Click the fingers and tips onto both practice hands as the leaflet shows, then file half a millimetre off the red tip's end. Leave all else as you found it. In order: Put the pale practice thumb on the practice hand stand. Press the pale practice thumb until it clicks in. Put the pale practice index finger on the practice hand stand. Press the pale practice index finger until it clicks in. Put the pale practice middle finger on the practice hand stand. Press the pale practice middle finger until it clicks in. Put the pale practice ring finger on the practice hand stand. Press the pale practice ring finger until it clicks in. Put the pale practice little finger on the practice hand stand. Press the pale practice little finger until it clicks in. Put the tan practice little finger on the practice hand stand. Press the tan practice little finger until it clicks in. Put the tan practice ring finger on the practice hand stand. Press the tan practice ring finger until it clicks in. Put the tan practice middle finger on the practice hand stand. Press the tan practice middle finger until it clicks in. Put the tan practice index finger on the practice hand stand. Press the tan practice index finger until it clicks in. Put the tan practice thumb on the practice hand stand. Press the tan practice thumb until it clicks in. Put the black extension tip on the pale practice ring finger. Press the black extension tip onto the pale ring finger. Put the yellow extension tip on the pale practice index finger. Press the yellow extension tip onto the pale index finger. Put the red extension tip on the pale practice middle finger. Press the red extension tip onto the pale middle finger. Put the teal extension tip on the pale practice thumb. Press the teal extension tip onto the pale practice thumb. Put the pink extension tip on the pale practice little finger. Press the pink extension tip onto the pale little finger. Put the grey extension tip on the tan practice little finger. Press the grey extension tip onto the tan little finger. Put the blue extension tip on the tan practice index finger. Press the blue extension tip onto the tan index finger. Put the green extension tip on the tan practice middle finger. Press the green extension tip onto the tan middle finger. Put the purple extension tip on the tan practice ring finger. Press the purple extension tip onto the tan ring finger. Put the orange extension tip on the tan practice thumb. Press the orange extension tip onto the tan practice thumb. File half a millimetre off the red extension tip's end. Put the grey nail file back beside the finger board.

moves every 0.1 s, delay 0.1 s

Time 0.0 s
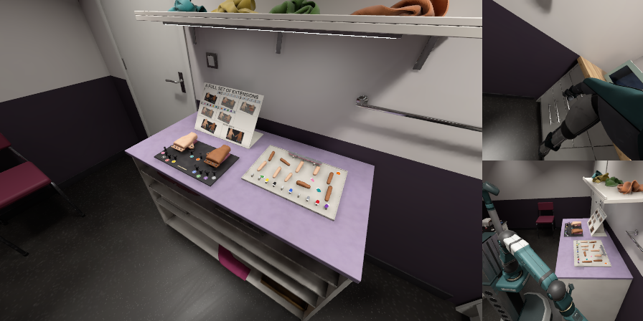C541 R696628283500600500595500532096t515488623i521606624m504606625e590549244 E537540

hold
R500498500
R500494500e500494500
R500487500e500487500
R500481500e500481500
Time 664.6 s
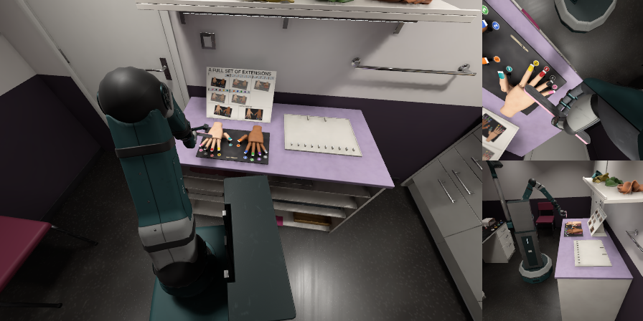C552 R441658416500534594481592466012t515532624i521559625m504559625e455547319 E405552

B461500500
B454500500
B447500500
B441500500
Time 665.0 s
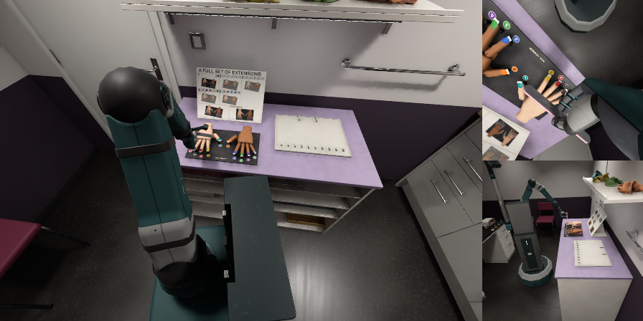C552 R441658416500534594481592466012t515532623i521559625m504560625e454547319 E405552

B437500500
B434500500
B431500500
B429500500
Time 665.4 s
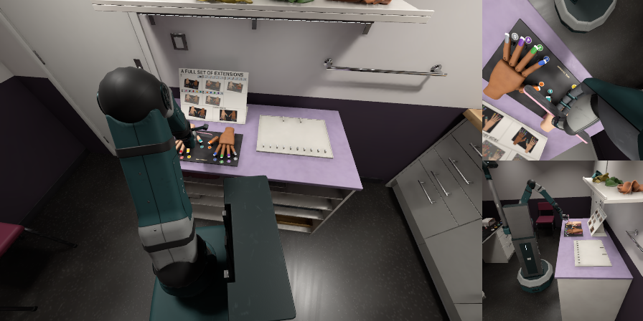C552 R440658416500534594481592466012t515532623i521559625m504560625e454547319 E405552

B429500500
B430500500
B432500500
B435500500
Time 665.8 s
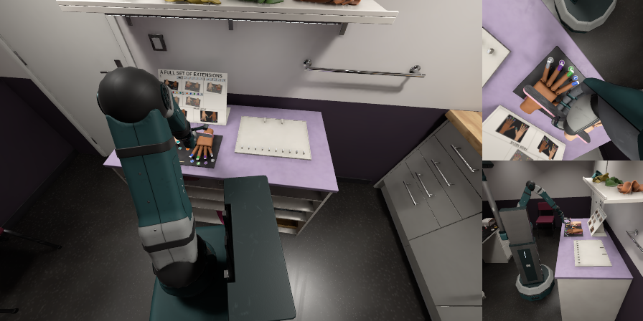C552 R440658416500534594481592466012t515532623i521559625m504560625e454547319 E405552

B439500500
B445500500
B451500500
B458500500
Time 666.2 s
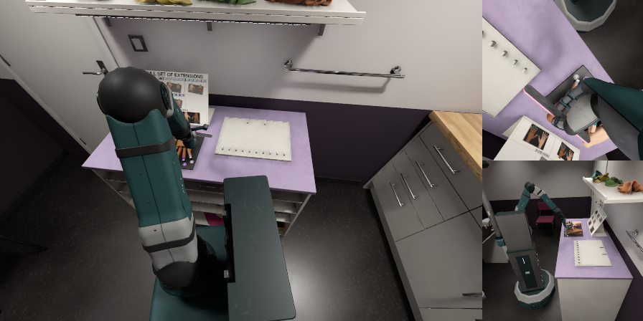C552 R440658416500534594481592466012t515532623i521559625m504560625e453547318 E405552

B465500500
B473500500
B482500500
B491500500
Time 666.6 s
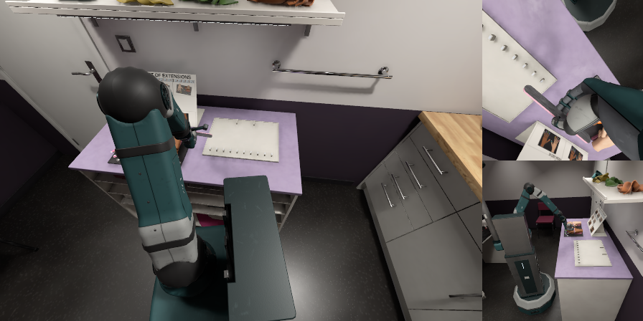C552 R440658416500534594481592466012t515532623i521559625m504560625e453547318 E405552

B498500499
B501500494
B501500488
B500500481
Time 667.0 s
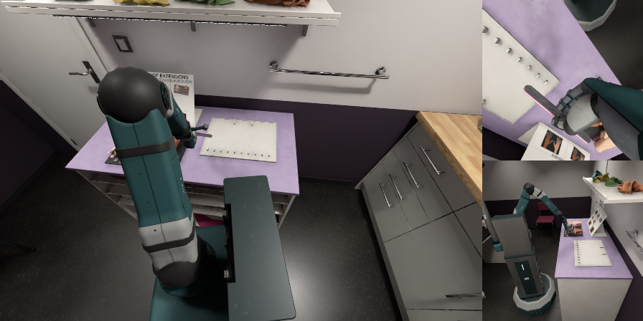C552 R440658416500534594481592466012t515532623i521559625m504560625e454547319 E405552

B500500475
R501500500 B500500468
B500500463
B500500457
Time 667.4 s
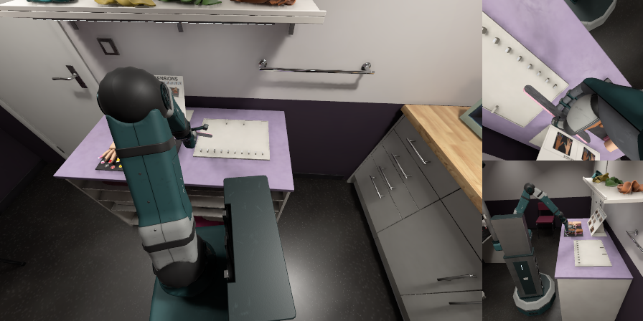C552 R441658416500534594481592466012t515532623i521559625m504560625e454547319 E405552

B500500452
B500500447
B500500442
R501500500 B500500438
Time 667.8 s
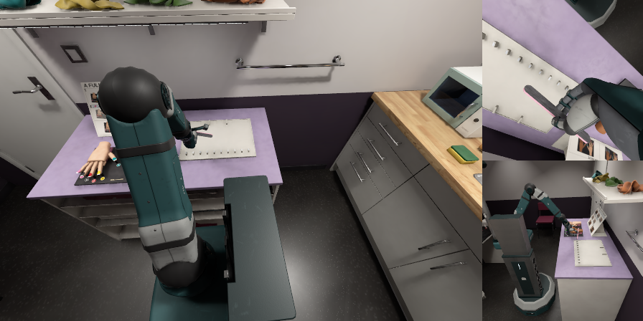C552 R441658416500534594481592466012t515532623i521559625m504560625e454547319 E405552

B500500434
B500500430
B500500426
B500500423
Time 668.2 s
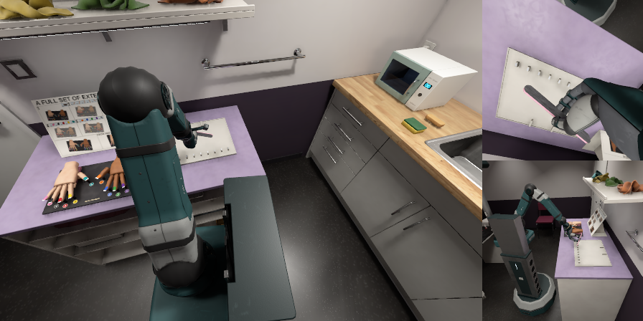C552 R441658416500534594481592466012t515532623i521559625m504560625e455547319 E405552

B500500420
B500500418
B500500417
R501500500500501500500 B500500415
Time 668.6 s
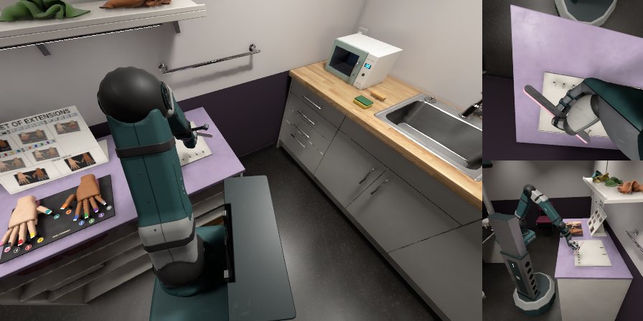C552 R441658416500534594481592466012t515532623i521559625m504560625e455547319 E405552

B500500414
B500500414
R500499500500500500500 B500500414
B500500414
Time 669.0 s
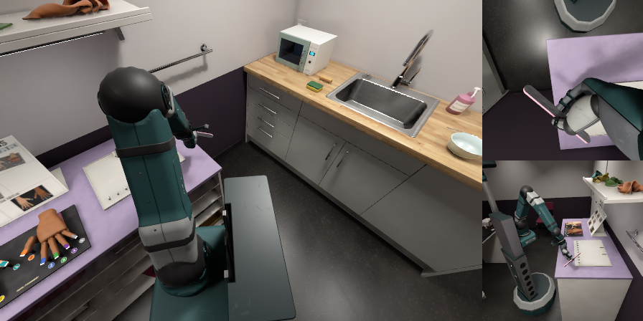C552 R441658416501534594481592466012t515532623i521559625m504560625e454547319 E405552

B500500415
B500500417
B500500419
B500500421
